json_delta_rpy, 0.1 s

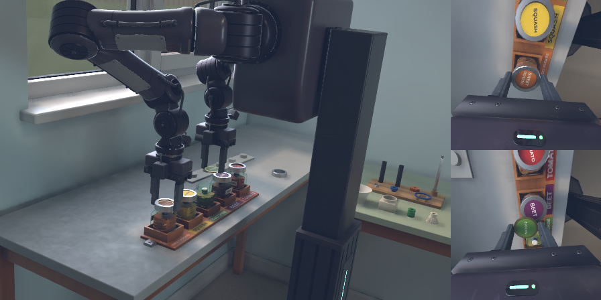R 288 -116 941, 0 0 -100, -100 0 0, 47. L 269 141 914, 1 0 -100, -100 -5 -1, 55. Base. Camera -394 1101 1421, 45 -84 -29, -87 -49 9

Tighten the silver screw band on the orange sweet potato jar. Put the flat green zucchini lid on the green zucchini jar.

{"right": {"position": {"x": -5.0, "y": 18.1, "z": -0.7}, "grip": 0.39}, "left": {"rotation": {"roll": 0.1, "pitch": -0.1, "yaw": -12.6}, "grip": 0.37}}
